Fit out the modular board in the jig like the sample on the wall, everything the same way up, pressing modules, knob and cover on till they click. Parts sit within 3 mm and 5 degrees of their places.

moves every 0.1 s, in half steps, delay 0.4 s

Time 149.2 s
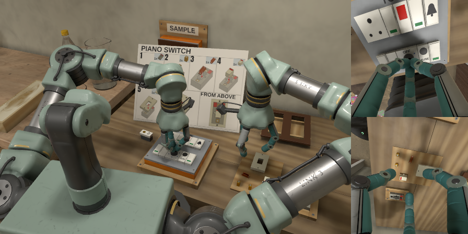C536 R550644407501600500569500572056t500464646i531518647m469518646e593592352 L494656422500600501599500484000t500509648i506498647m494498647e425590434

Lm531517473
hold
R503498505500502500500t500501500 L494522499t500478485i473514478m527514478
R514498515500504500500 L494510499t500497494i493503492m507503492
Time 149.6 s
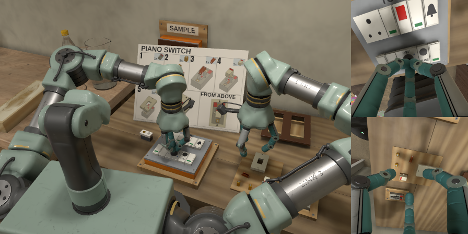C536 R550644407500600500569500572056t500464646i531518647m469518646e592592352 L494656422501600501599500483000t500508647i505498645m495499645e425590434

R528498530500514500500 L494482499t500520500i517489501m483489501
R545496545500530500500 L494442499t500526501i526483502m474483502
R559496560500554500500 L488392500500496500500t500525502
R571496569500576500500 L478358499502490499500
R579500578500592500500 L462350503500486500500
R584504582499600498500 L443354507500484500500
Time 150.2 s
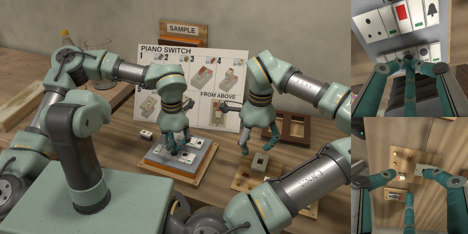C536 R553644410500600500572500569055t500465646i531518647m469518646e592593353 L494656422499600500599501483010t500516645i510495644m490495644e425589434

R586512585501604497500 L420368515500484500500
R583518585501604497500 L396384518500484500500
R582526583501604497500 L378408520500484500500
R577534579502602499500 L369432520500484500500
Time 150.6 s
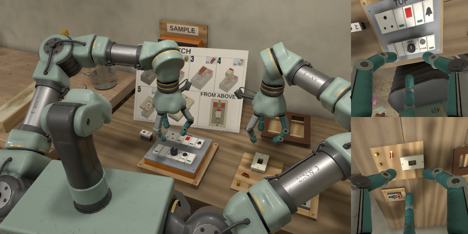C536 R563644420499600499592501540055t500465646i531518647m469518646e592593357 L492638423500600500599500487054t500536647i530482647m470483647e421579429

R572546570502598499500 L373458520500486500500
R561556561502590499500 L390476517
R546564544501574497500 L419492513499494503500
R531570530501554497500 L449502508
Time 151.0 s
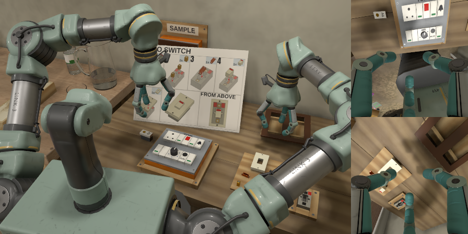C536 R577647434499600499598500481055t500465646i531518647m469518646e589595366 L477618426500600500600500497056t500536647i531482647m469482647e407569422

R517564515502534499500 L473508503
R507552507502518499500
R501532502
hold
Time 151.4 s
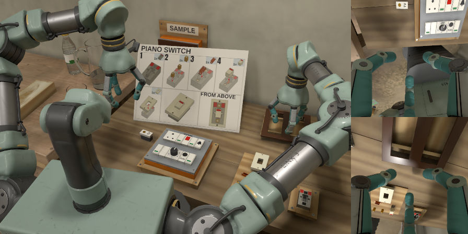C536 R589656445499600499575500434055t500465646i531518647m469518646e586602375 L458612429501600500600499503056t500536647i531482647m469482647e390567419

hold
hold
hold
hold
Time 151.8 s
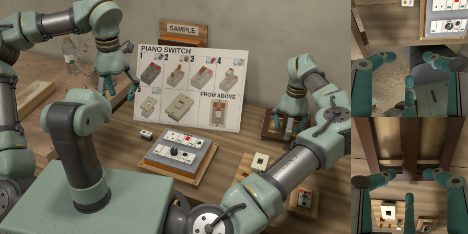C536 R591666448500600499564500423055t500465646i531518647m469518646e587608377 L455613430499600500600501504056t500536647i531482647m469482647e387568419

hold
hold
R496496498
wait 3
R498510497t500505500i496497500m504498500
R499522498
R499530498t500505500i496498500m504498500
R497526499t500505500i496498500m504498500
Rt500505500i496498500m504498500
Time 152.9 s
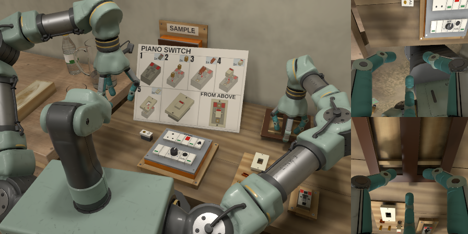C536 R591666448500600499564500423055t500465646i531518647m469518646e587608377 L455613430499600500600501504056t500536647i531482647m469482647e387568419

Rt500505500i496498500m504498500
Rt500505500i496498500m504498500
Rt500505500i496498500m504498500
Rt500502500i496497500m504498500
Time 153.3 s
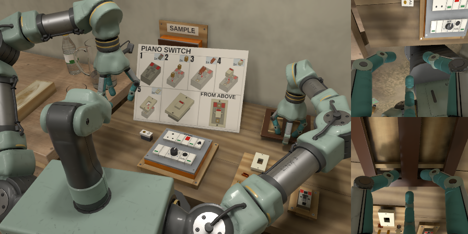C536 R591670448500600499564500423045t500471646i527515646m473516646e588610377 L455613430499600500600501504056t500536647i531482647m469482647e387568419

Rt500499500i501500500m504497500
hold
Rm504497500
hold
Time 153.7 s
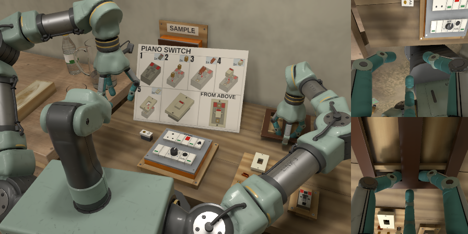C536 R591671448500600499564500423034t500477647i522514647m478513646e588611377 L455613430499600500600501504056t500536647i531482647m469482647e387568419

Rm504498500
R499490498t500505498i493496497m505497497
R498474497t500512495i485491493m513493493
R497450488500496500500t500515494i482490492m516491491
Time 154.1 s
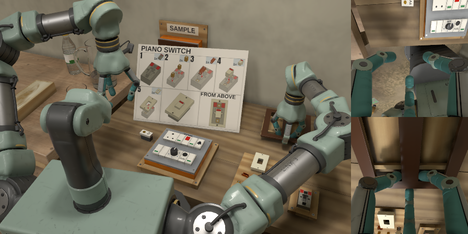C536 R591671448500600499564500423033t500475647i523514647m481511646e588611377 L455613430499600500600501504056t500536647i531482647m469482647e387568419

R496422472500486500500t500517493i480489491m518489490
R487408442500468500500t500519491i478487488m520488487 L496498498
R469406409500448500500i477487488m521487487
R438422393500430500500t500521490i475485485m523486485
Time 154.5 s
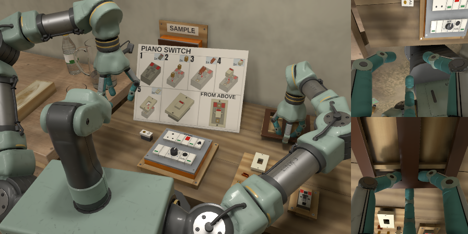C536 R591670448500600499564500423029t500476646i522512646m484510646e588610377 L455613430499600500600501504056t500536647i531482647m469482647e387568419

R403442393500422500500t500523488i472484482m526484482
R372464412500416500500t500525486i470482480m528483480
R350478433500416500500
R338488452498414501500
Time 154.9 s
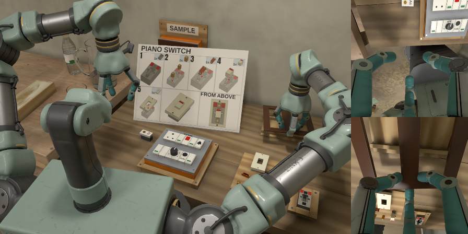C536 R590658440500600499574500433027t500478646i521512646m485509645e590603370 L455613430499600500600501504056t500536647i531482647m469482647e387568419

R334492469498414501500m527483480
R330496481498414501500e459470563
R329498491498416501500
R335498497500420500500
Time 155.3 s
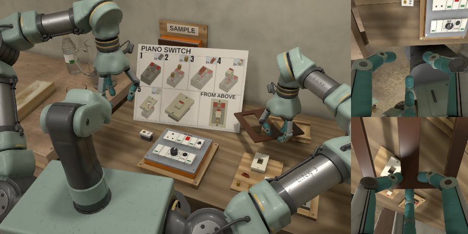C536 R572650425500600500596500473026t500478646i521512646m485509645e593599358 L455613429499600500600501504056t500536647i531482647m469482647e387568419

R345498500499428503500
R361498504499442503500
R381498506499460503500
R409504505501476502500
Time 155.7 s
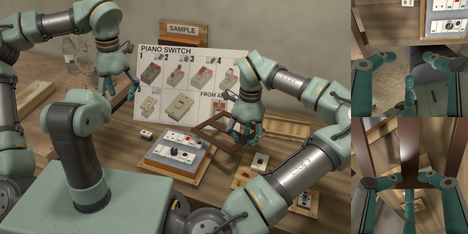C536 R542650421501600499596499527026t500478646i521512646m485509645e585593370 L455613430499600500600501504056t500536647i531482647m469482647e387568419

R443510503
R471514499
hold
hold
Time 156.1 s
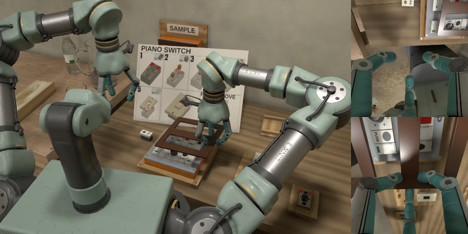C536 R520650422501600499583499556026t500478646i521512646m485509645e575590382 L455613430499600500600501504056t500536647i531482647m469482647e387568419

hold
hold
hold
hold
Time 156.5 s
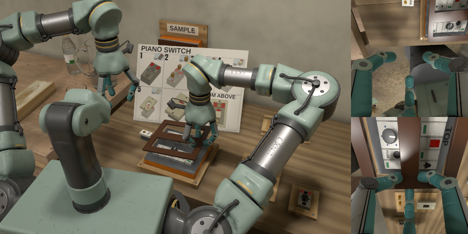C536 R514652422501600500581499558026t500478646i521512646m485509645e573590385 L455613430499600500600501504056t500536647i531482647m469482647e387568419

R500498500
hold
Rm526482481
R501498497
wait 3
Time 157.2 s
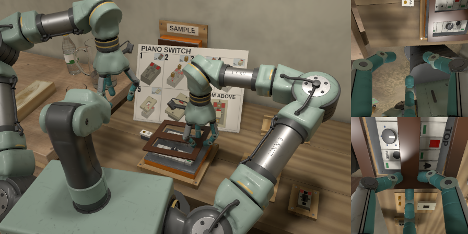C536 R514652423501600500581500558026t500478646i521512646m485509645e573591385 L455613430499600500600501504056t500536647i531482647m469482647e387568419

R497502499499502498500
R496508500501504497500
R496516500500504496500
R497520499
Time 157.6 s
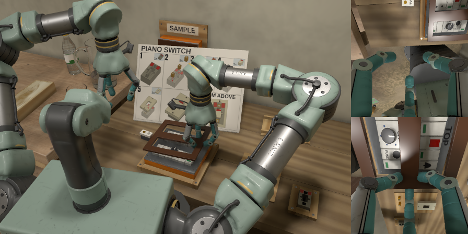C536 R515652423501600500581500558026t500478646i520512646m485509645e573591385 L455613430499600500600501504056t500536647i531482647m469482647e387568419

R499522498
R499518498
R499516498
R499512498501500502500
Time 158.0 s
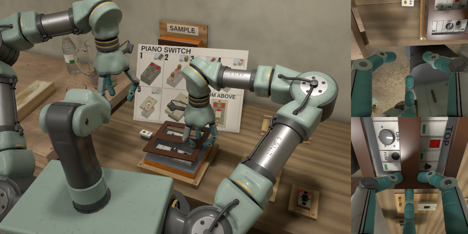C536 R514654423503600499582498557026t500478646i520512646m485509645e572591386 L455613430499600500600501504056t500536647i531482647m469482647e387568419

R499512498
R499510498
R499508498
hold
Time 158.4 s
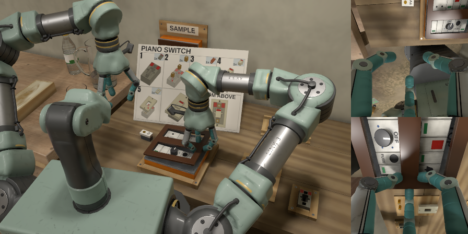C536 R514658423503600499582498557026t500478646i520512646m485509645e573593387 L455613430499600500600501504056t500536647i531482647m469482647e387568419

R499502498
hold
Ri471481479
hold
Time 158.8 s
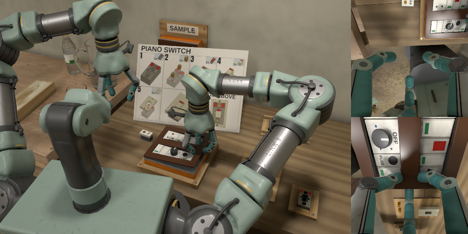C536 R514660423502600500582498557026t500478646i520512646m485509645e573595388 L455613430499600500600501504056t500536647i531482647m469482647e387568419

hold
Rt500513494i484489491m514491492
Rt500501500i500500501m501500500
Rt500499500i501501500m499501500
Rt500497500i502501500m498501500
Rt500497500i503502500m497501500
Rt500496500i503502500
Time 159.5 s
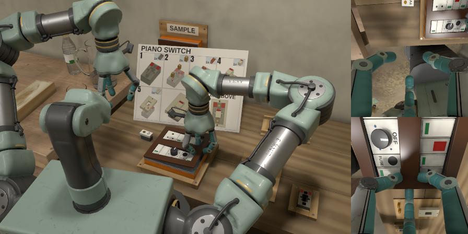C536 R514660423502600500582498557027t500478646i521512646m484509645e573595388 L455613430499600500600501504056t500536647i531482647m469482647e387568419

Ri503502500m498501500
Rt500496500i503502500
hold
Ri502501500
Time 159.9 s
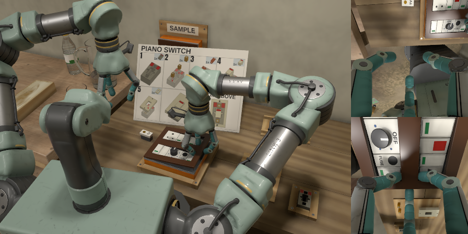C536 R514660423502600500582498557033t500475646i523514646m481511645e573595388 L455613430499600500600501504056t500536647i531482647m469482647e387568419

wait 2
R501476497t500502501i498499501m502499501
R501456497
R499454498501500502500t500503501i497498501
R496470498500500504500t500504500i496498500m504498500
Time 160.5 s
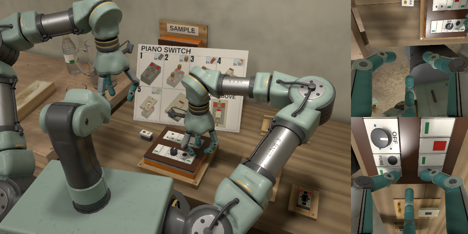C536 R514660423502600500582498557038t500472645i526515646m480511645e573595388 L455613430499600500600501504056t500536647i531482647m469482647e387568419

R489490502t500505500i496497500m504498500
R479496508t500505500i496497500m504498500
R458498519t500504500i496497500m504498500
R437498527t500505500i496498500m504498500
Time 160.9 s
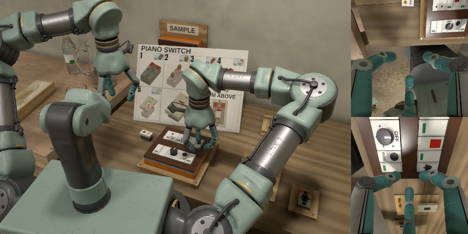C536 R514654423501600500582499557033t500475647i523514647m482510646e573592386 L455613430499600500600501504056t500536647i531482647m469482647e387568419

R420500534t500505500i495498500m504498500
R415504537t500505500i496498500m504498500
R429514530t500505500i496497500m504498500
R452526521t500505500i496497500m504498500
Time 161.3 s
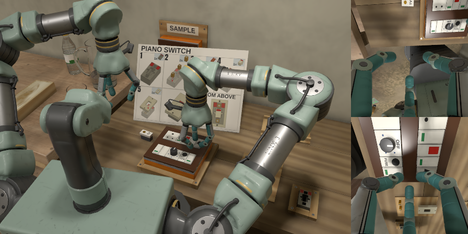C536 R510654425500600500582500557023t500480646i519511647m486508646e571592388 L455613430499600500600501504056t500536647i531482647m469482647e387568419

R475530509t500505500i496497500m504497500
R490528504t500505500i495497500m504497500
R499522498t500505500i495497500m504497500
R501522497t500505500i495497500
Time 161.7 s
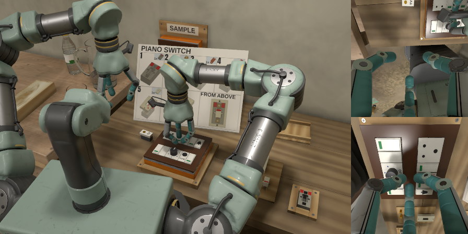C536 R497656431500600499582500557011t500487646i514508647m491505647e559592399 L454614430499600500600501504056t500536647i531482647m469482647e387568419

R501520497t500505500i495497500
R499522498i495497499
R502530499t500510494i487493492m514492491
R502536499t500520487i475485481m525485480
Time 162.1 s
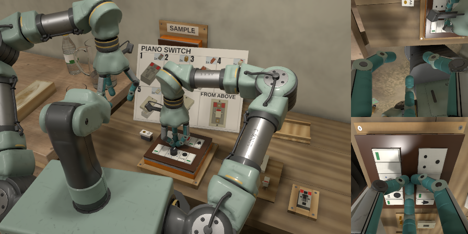C536 R496661432500600500582500557001t500491647i509505647m494503647e558595400 L455613430499600500600501504056t500536647i531482647m469482647e387568419

R502536499t500527481i468481471m533480470
hold
hold
Rt500525483i470483473m531481472
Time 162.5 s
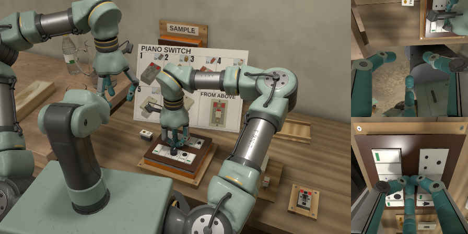C536 R495661432500600500582500557000t500494646i506504646m495504646e558596401 L454613429499600500600501504056t500536647i531482647m469482647e387568419

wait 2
R504520500t500520486i474485478m527483477
R504504500t500500496i494496492m506495492
R506470499t500479500i518510500m481510500
R510432494t500474501i527516501m472516501
R529396475t500472503m473516503
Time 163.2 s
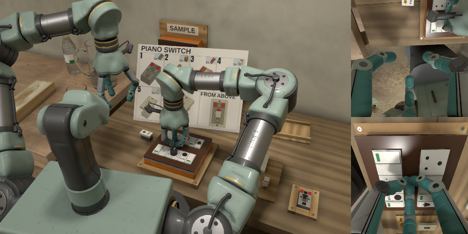C536 R495661431500600500582500557000t500495646i506503646m496503646e558596401 L454613429499600500600501504056t500536647i531482647m469482647e387568419

R553384453t500483501i516510502 L497496492502500499500
R578396432
R594410425 L501498497
R598424423
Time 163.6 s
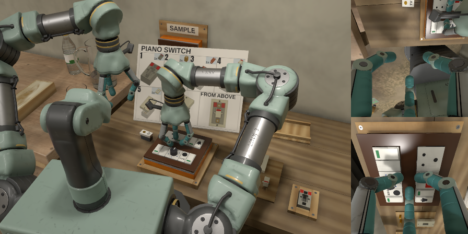C536 R497654431500600500582500557044t500470646i527515646m474515646e558591398 L455614430499600500600501504056t500536647i531482647m469482647e387568419

R595432426
R582442435
R565452445
R546466460
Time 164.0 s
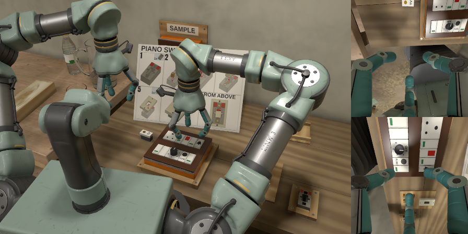C536 R509639422500600500582500557060t500462646i533519647m467519647e567584387 L454613430500600500600500504056t500536647i531482647m469482647e387568419

R530476472
R517486485
hold
hold
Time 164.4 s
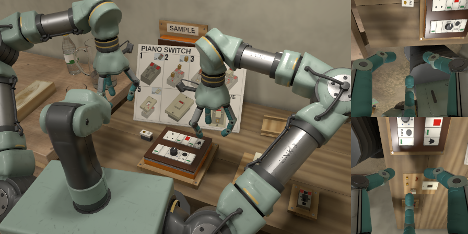C536 R523629410500600500582500557060t500462646i533519647m467519647e579581369 L455613430500600500600500504056t500536647i531482647m469482647e387568419

hold
hold
hold
hold
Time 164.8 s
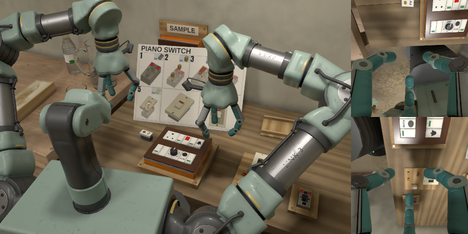C536 R525628409500600500582500557060t500462646i533519647m467519647e580581366 L455613430500600500600500504056t500536647i531482647m469482647e387568419

hold
hold
hold
hold
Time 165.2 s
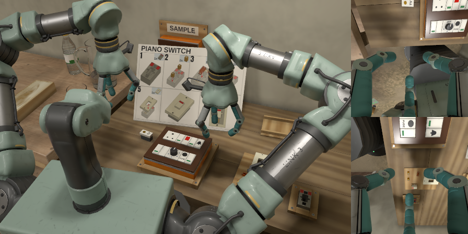C536 R525628409500600500582500557060t500462646i533519647m467519647e580581366 L455613430500600500600500504056t500536647i531482647m469482647e387568419

hold
hold
hold
hold
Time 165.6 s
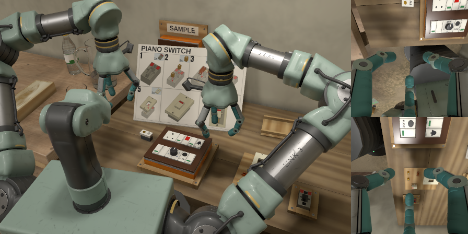C536 R525628409500600500582500557060t500462646i533519647m467519647e580581366 L455613430500600500600500504056t500536647i531482647m469482647e387568419

done
